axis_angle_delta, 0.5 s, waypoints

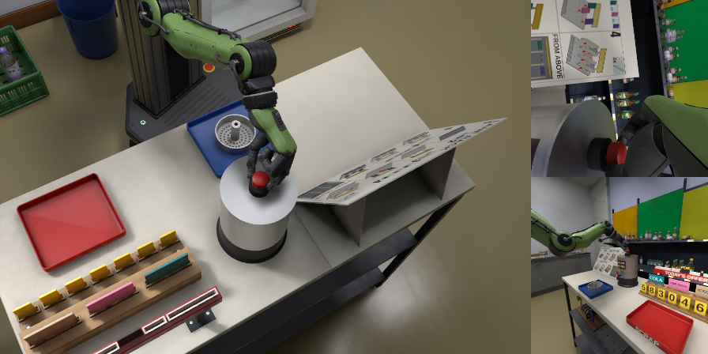R 651 -455 1112, 10 -65 -75, 99 15 1, 14, tips 16 28 124, 15 69 125, 7 45 63, -10 42 56. Base. Camera 918 -890 2058, -24 41 -88, 76 64 9

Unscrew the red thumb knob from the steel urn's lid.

position: -0.1 0.1 0.0; rotation: -0.73 -0.10 0.68 11.1; gripper: 0.0; thumb: 0.0 1.3 -0.4; index: 0.2 -1.5 -0.4; middle: 0.0 0.0 0.0; ring: 0.0 0.0 0.0
base: 0.0 0.0 0.0
